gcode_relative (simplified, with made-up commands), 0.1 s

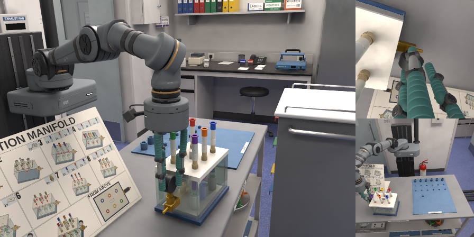R 674 -256 136, -1 -1 -100, 80 -60 0, 36. Base. Camera 971 -846 509, -39 87 -31, 91 40 -3

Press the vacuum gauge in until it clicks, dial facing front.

G91 G1 X0.1 Y-0.3 Z14.1
